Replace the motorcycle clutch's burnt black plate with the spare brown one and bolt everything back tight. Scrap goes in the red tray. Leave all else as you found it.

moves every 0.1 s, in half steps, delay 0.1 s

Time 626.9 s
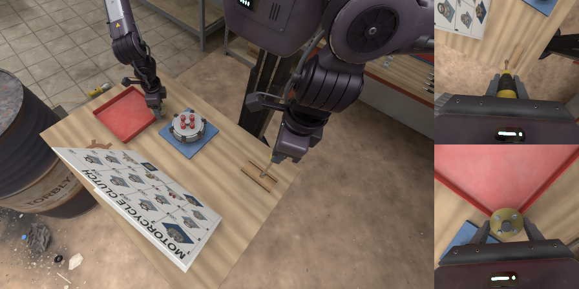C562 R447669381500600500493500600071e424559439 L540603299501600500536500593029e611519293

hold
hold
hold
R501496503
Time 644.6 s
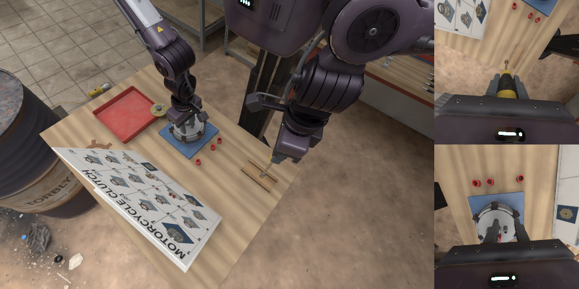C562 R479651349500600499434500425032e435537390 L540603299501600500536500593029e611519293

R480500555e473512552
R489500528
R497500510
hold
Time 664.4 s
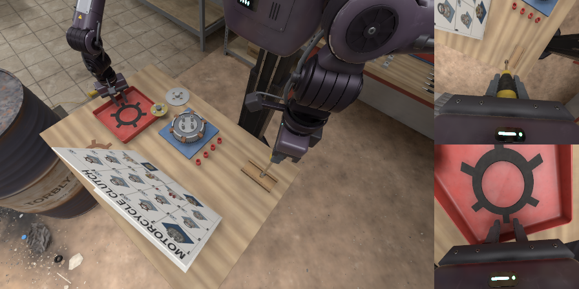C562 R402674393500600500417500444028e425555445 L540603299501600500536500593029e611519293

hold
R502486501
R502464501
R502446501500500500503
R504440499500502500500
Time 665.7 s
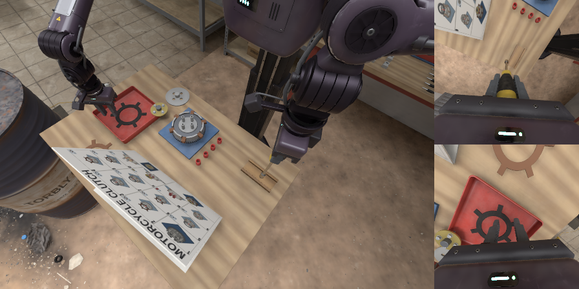C562 R402662362500600500402500520031e424558421 L540603299501600500536500593029e611519293

R502496408499572502500
R500498433500552500500
R500498462500532500500
R502498486
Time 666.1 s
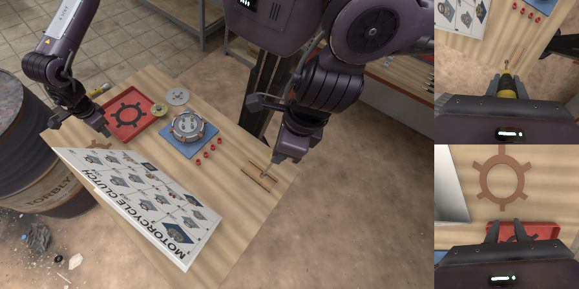C562 R402662345500600500421500561031e428562407 L540603299501600500536500593029e611519293

hold
hold
hold
hold
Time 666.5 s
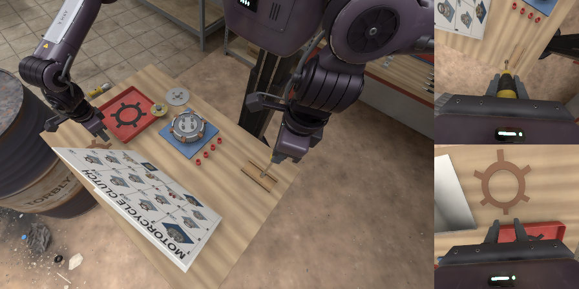C562 R402662343500600500424500565031e429562405 L540603299501600500536500593029e611519293

hold
R501500504
hold
R501498504
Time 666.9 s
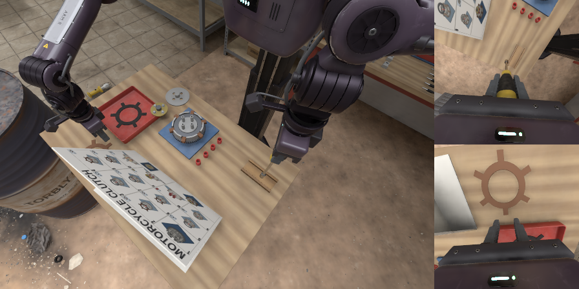C562 R402662343500600500424500565031e429562405 L540603299501600500536500593029e611519293

hold
hold
R504510501
R504524501
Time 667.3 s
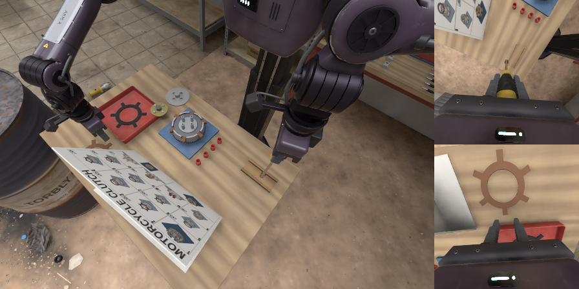C562 R402663343500600500424500565031e429563405 L540603299501600500536500593029e611519293

R506544502
R506556500
R504552501499502502500
R501534503497502501469
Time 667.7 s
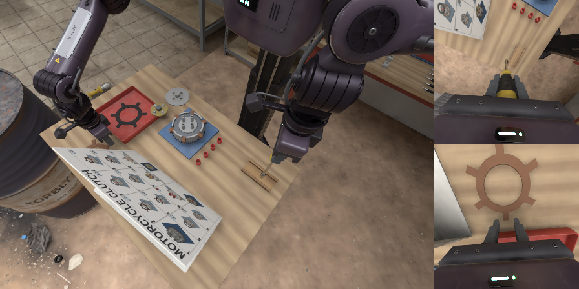C562 R402674342500600500424500565031e433569400 L540603299501600500536500593029e611519293

R503514503
hold
hold
R501500503
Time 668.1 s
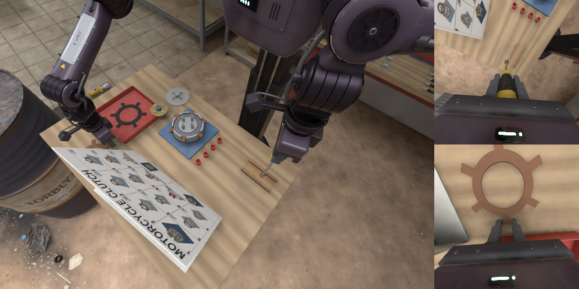C562 R402676343500600500424500566013e433570401 L540603299501600500536500593029e611519293

hold
R501498503
R501488503
R501474503
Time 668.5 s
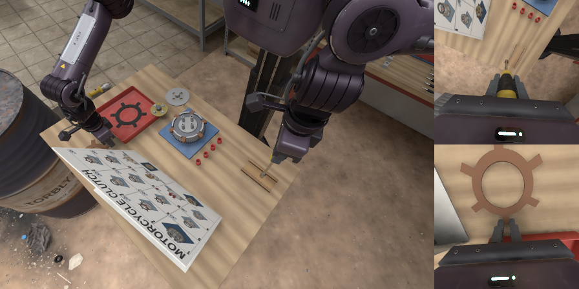C562 R402675342500600500424500566013e433569401 L540603299501600500536500593029e611519293

R501450503500500500500
R504428506e479460514
R504416506
R509418511
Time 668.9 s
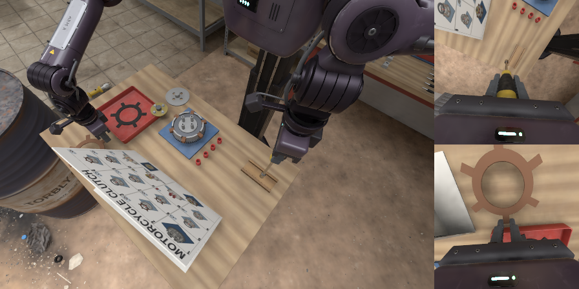C562 R402664343500600499424500565013e430564404 L540603299501600500536500593029e611519293

R520434523
R532454538
R546476554
R558490567
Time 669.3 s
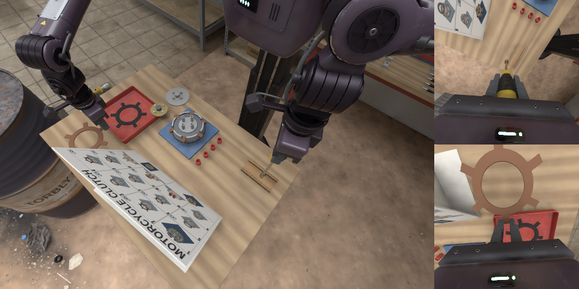C562 R407651348499600499424500566013e425557415 L540603299501600500536500593029e611519293

R573498574501496498500
R586498574501494498500
R597498565500488500500
R605498552500482500500e502498534
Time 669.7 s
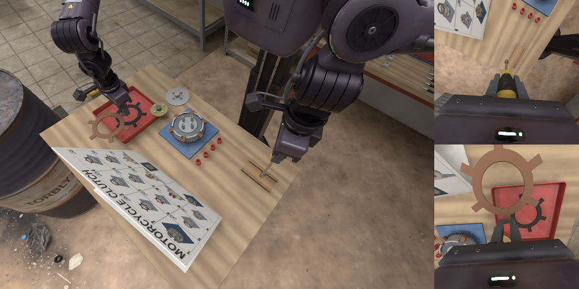C562 R424650364500600500422500563013e423556432 L540603299501600500536500593029e611519293

R606500536500478500500e501498511
R602500524500476500500
R601500518501474498500
R600500515501476498500
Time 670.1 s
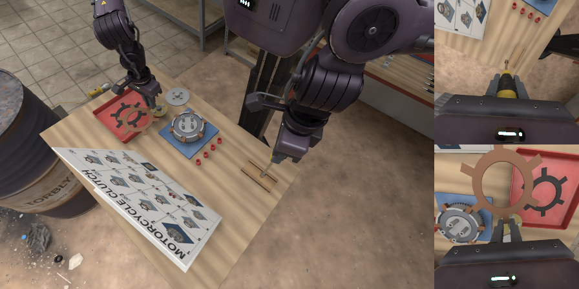C562 R447650371499600499413500549013e424556437 L540603299501600500536500593029e611519293

R596498514500476500500e499500458
R596498514500474500500e499492443
R593498513500476500500e503490432
R586500513500478500500e507498431
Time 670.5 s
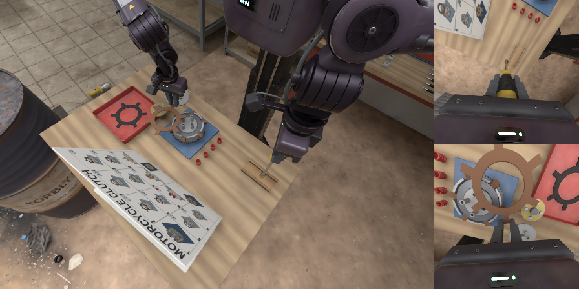C562 R468650374500600500405500531013e423557429 L540603299501600500536500593029e611519293

R570500510500482500500e507498439
R550504508501486498500e508492450
R527518507e508500469
R511530506500498500500
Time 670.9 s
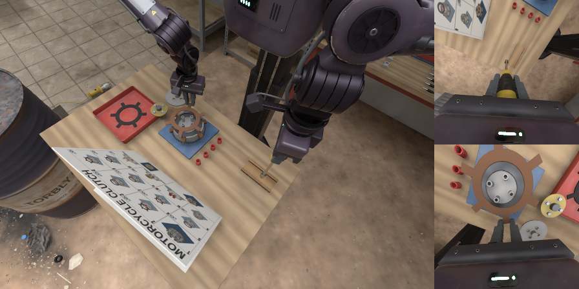C562 R482652375500600500402500519013e425556415 L540603299501600500536500593029e611519293

R503530503
R501524503
R499512502
hold
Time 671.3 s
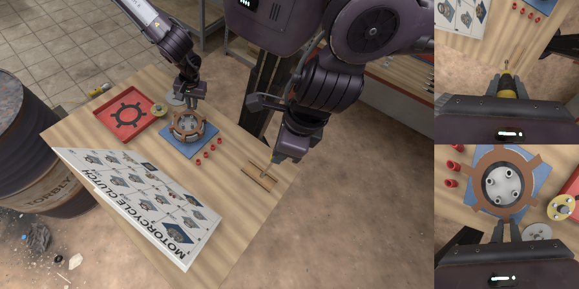C562 R482658376500600500402500519013e426559413 L540603299501600500536500593029e611519293

hold
R501506503
R501514503498502499500
R501516503
R499514502
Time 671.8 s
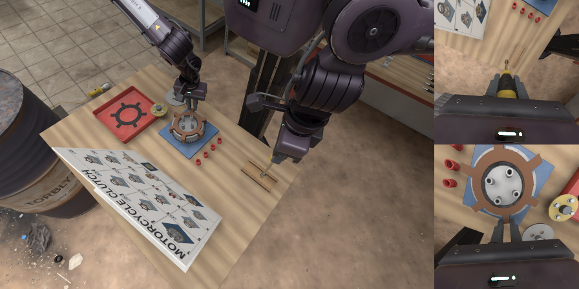C562 R482660376500600500402500520013e426561413 L540603299501600500536500593029e611519293

R501510503
R501506503
hold
hold
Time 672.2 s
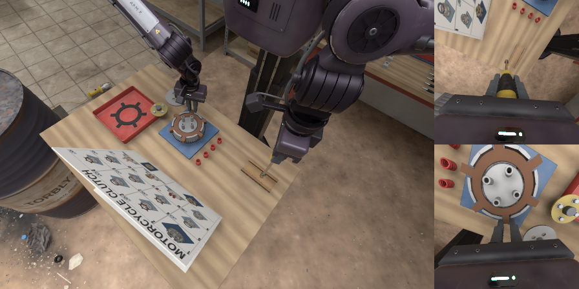C562 R482662376500600499402500520013e426562413 L540603299501600500536500593029e611519293

R501502503500500500515
hold
hold
hold
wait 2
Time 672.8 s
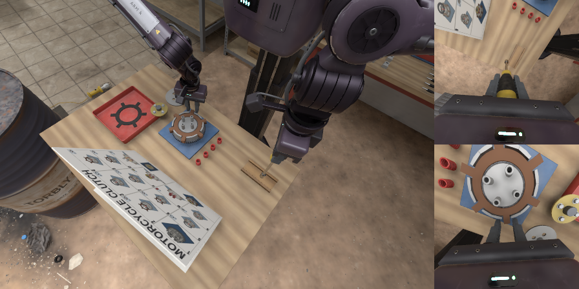C562 R482662376500600500402500520028e426562413 L540603299501600500536500593029e611519293

R499484502500500500516
R499460504
R490456518500496500500
R474476542500490500500
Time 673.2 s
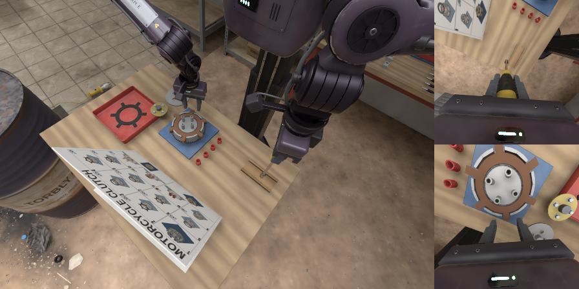C562 R481656377500600500402500519044e425558416 L540603299501600500536500593029e611519293

R458496566500484500500
R443500587500478500500
R438500596500476500500
R441500592500476500500
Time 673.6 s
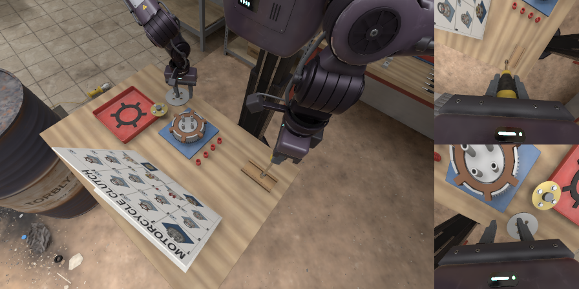C562 R470655394500600500400500504044e424553443 L540603299501600500536500593029e611519293

R453514575500480500500
R470540547500488500500
R486544523501494503500
R495522509
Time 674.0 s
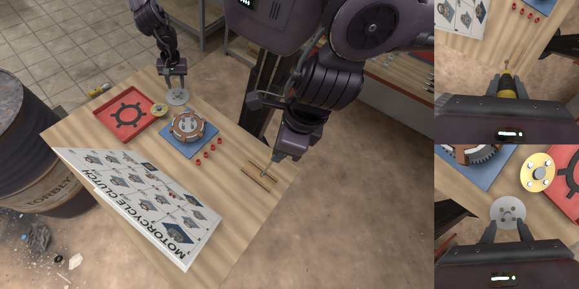C562 R463661405500600500400500494044e429552460 L540603300501600500536500593029e611519293

hold
hold
hold
R501526503498500499500
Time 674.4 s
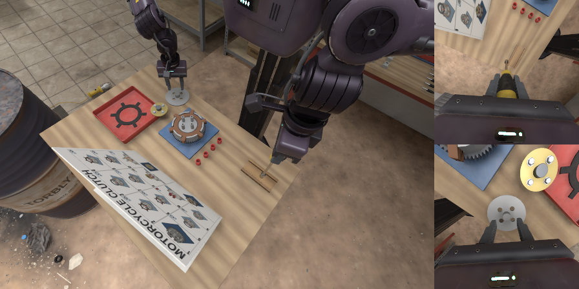C562 R462662406499600500400499493044e429553460 L540603299501600500536500593029e611519293

R501550503e499524485
R501552503e499530483
R502542501e498524487
R500522500500500500500
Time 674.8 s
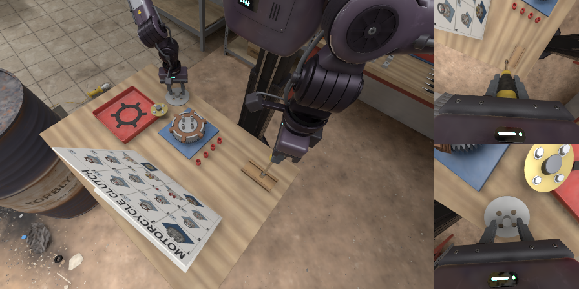C562 R462673406500600500400500493044e428558457 L540603299501600500536500593029e611519293

hold
R503498503
R503498503500500500460
R501500503500500500460
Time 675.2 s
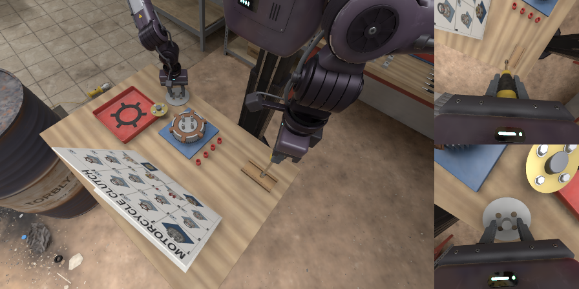C562 R462674406500600500400500493044e428558457 L540603299501600500536500593029e611519293

R500500500500500500460
hold
R502498501500500500462
hold
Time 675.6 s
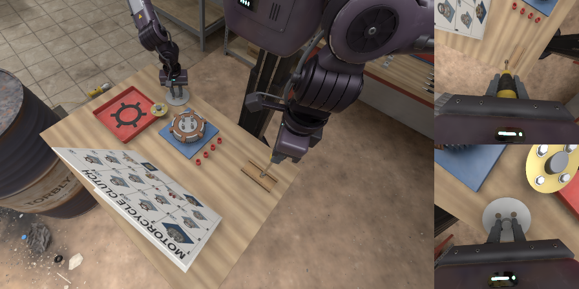C562 R462674406500600500400500493021e428558457 L540603299501600500536500593029e611519293

R501496503
R501480503
R502458501
R503430497
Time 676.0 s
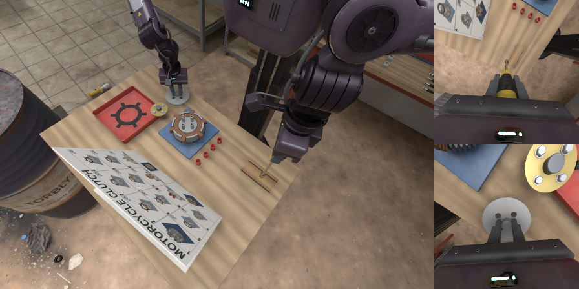C562 R462669406500600500400500493021e429557459 L540603299501600500536500593029e611519293

R506408487
R517414461
R524438432
R531466411
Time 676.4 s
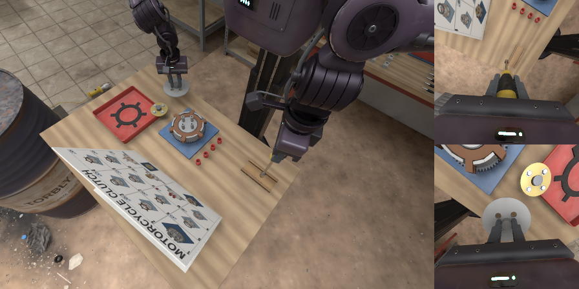C562 R465654400500600499400500493021e429553459 L540603300501600500536500593029e611519293

R534488400e475512355
R537496398e488510360
R539496399e503514371
R537498403e514500376
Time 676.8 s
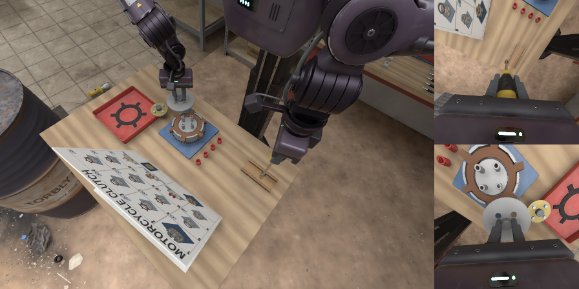C562 R472651378500600500400500493021e423556430 L540603299501600500536500593029e611519293

R536498408e519486387
R526496426e520488416
R518498451
R509498478
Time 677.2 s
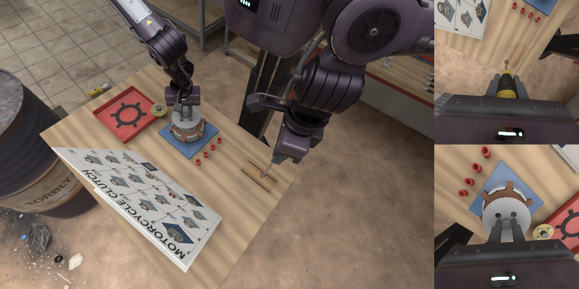C562 R479651358500600501400500493021e428555404 L540603299501600500536500593029e611519293

hold
hold
hold
hold
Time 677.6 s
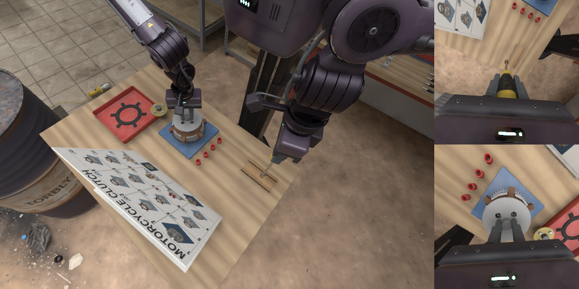C562 R479651358500600500400500493021e428555403 L540603299501600500536500593029e611519293

hold
R499498502
R497500501
hold
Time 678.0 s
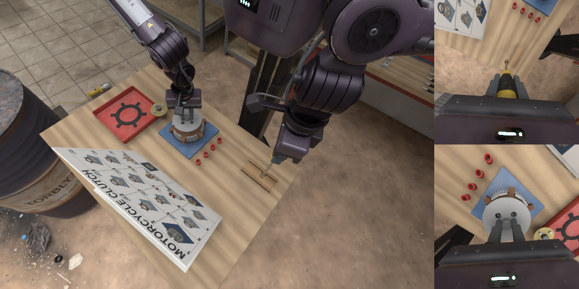C562 R479651357500600500400500493021e428555404 L540603299501600500536500593029e611519293

hold
hold
R501500504498498499500
R501502504
R501504504
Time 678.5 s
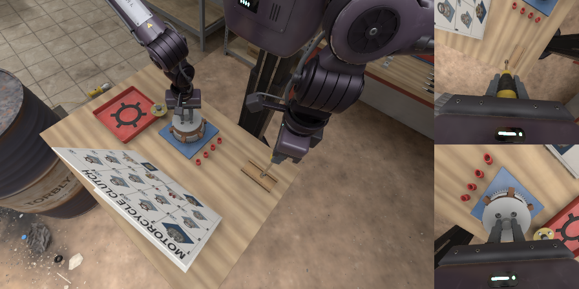C562 R479651358500600500400500493021e428555404 L540603299501600500536500593029e611519293

R501506504
R501506503
hold
R499498502
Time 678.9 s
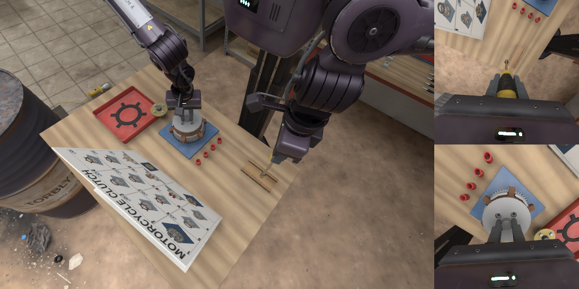C562 R479653358500600499400500492021e428556404 L540603299501600500536500593029e611519293

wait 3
R499500502
R499504502
R501510503
R501510503
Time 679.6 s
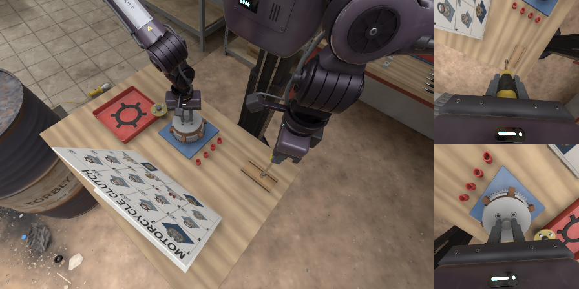C562 R479654358500600499400500492021e428557404 L540603299501600500536500593029e611519293

R501506504
hold
hold
hold
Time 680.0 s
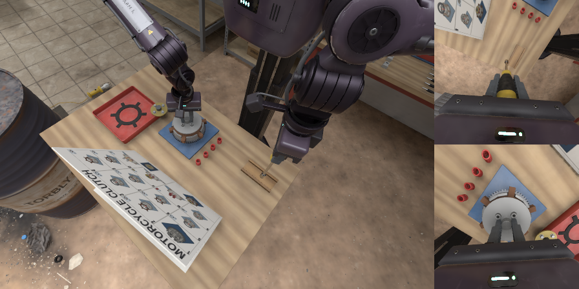C562 R479655358500600499400500492021e428557404 L540603299501600500536500593029e611519293

hold
R499506502
R499512502
R501516503
R501516503499500502523
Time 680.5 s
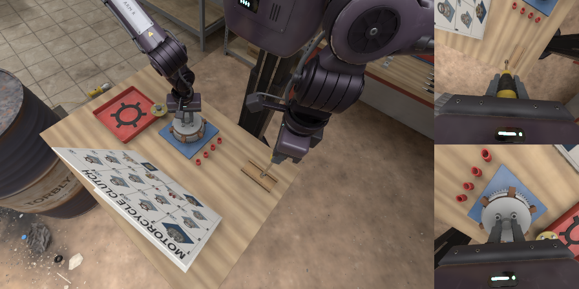C562 R479657358500600499400500492021e429559404 L540603299501600500536500593029e611519293

hold
hold
hold
hold
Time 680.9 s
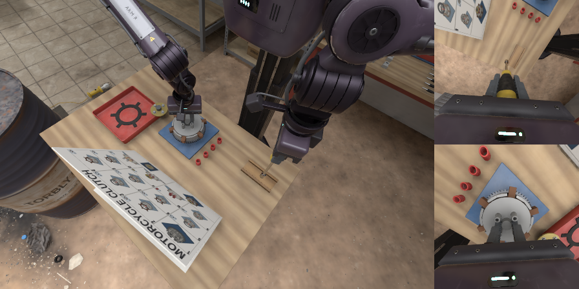C562 R479659358500600499400499492037e429559403 L540603299501600500536500593029e611519293

R499500502
R499496502
R501472503
R501450503500498500489
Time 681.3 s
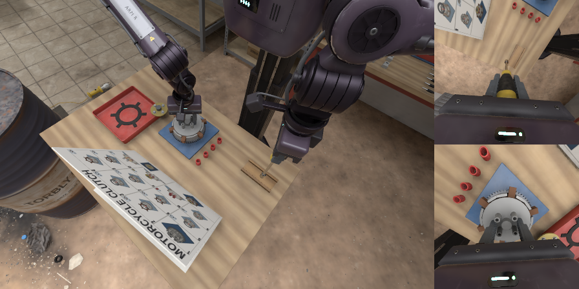C562 R479659358500600499400500492044e429559403 L540603299501600500536500593029e611519293

R503456499500496500500
R507474490500490500500
R526488464500470500500e521478448
R542498440502448501500e541468412
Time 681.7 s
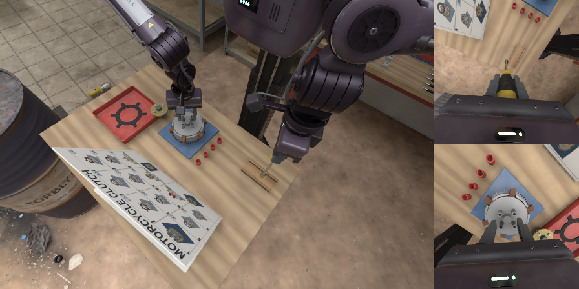C562 R480650357500600499401500488043e429555403 L540603299501600500536500593029e611519293

R553502420500434500500e556476403
R559510414500430500500
R554536423500434500500
R545562439498444499500e561540442
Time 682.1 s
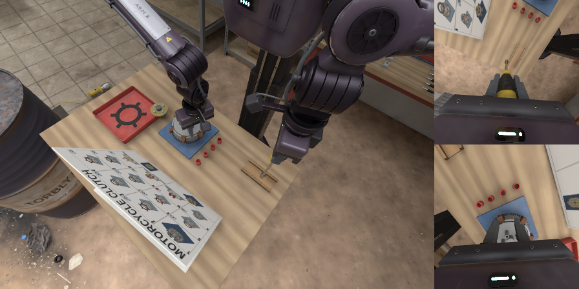C562 R490651340500600500416500445033e440551383 L540603299501600500536500593029e611519293

R526562466498466499500e542544467
R509548490498488499500
R500526500498498499500
hold
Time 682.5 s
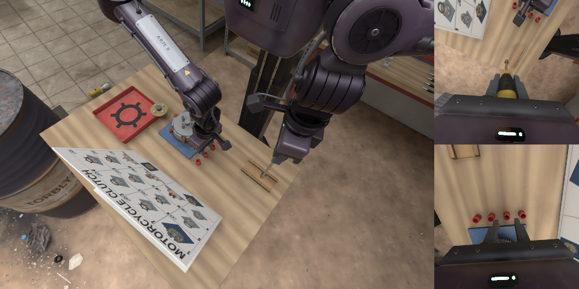C562 R497664331500600500435500424033e450559374 L540603299501600500536500593029e611519293

hold
hold
hold
hold
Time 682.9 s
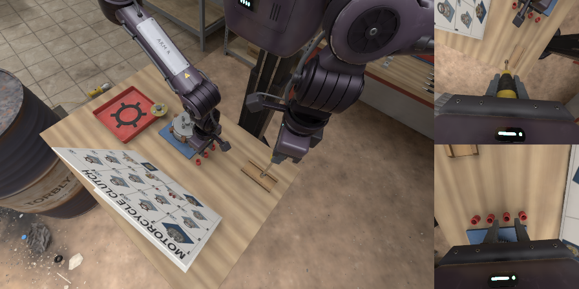C562 R497665331500600500435500424033e450559375 L540603299501600500536500593029e611519293

R499520502
R501540503
R501542503
R499530502
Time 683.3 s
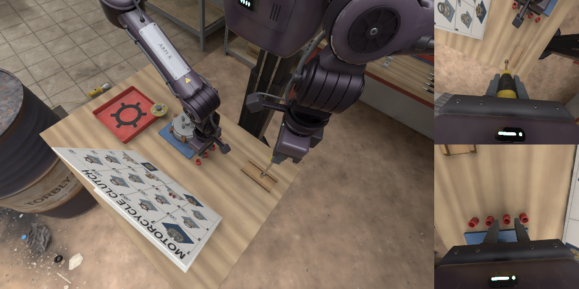C562 R497670331500600500435500424033e451563374 L540603299501600500536500593029e611519293

R499516502
hold
hold
R501498504500500500467
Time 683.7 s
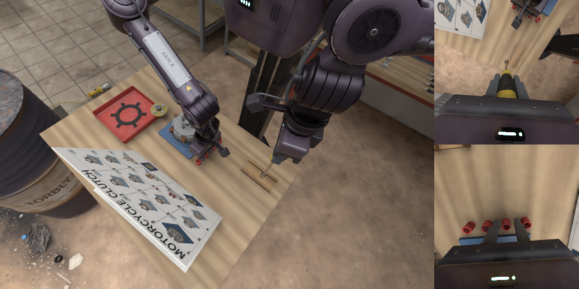C562 R497674330500600500435500424033e452564374 L540603299501600500536500593029e611519293

hold
hold
hold
hold
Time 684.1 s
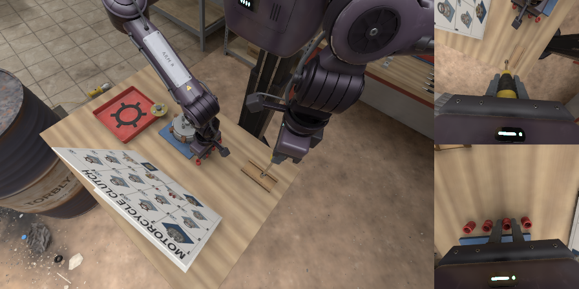C562 R497674331500600500435500424019e452564374 L540603299501600500536500593029e611519293

hold
R499496502
R499482502
R499464502
R499436502
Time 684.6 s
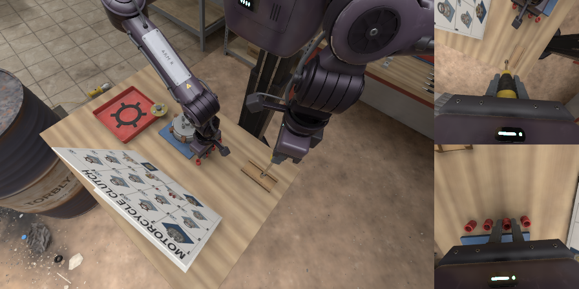C562 R497671331500600500435500424018e452563374 L540603299501600500536500593029e611519293

R499414504
R494414513
R486428523
R469456545
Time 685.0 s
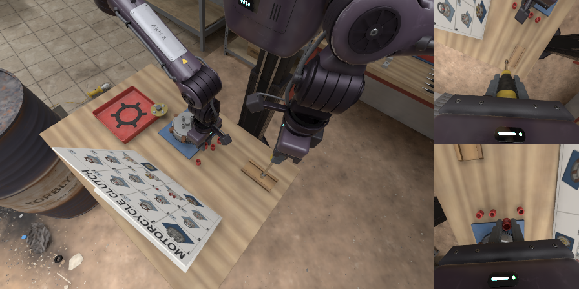C562 R496652333500600499435500424018e445552377 L540603299501600500536500593029e611519293

R453482567
R443496579
R440500584
R442500582
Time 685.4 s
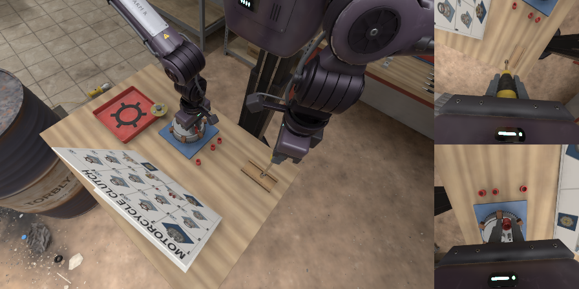C562 R486650346500600499435500424018e436549387 L540603299501600500536500593029e611519293

R446500577
R460500561
R475500540
R488498519
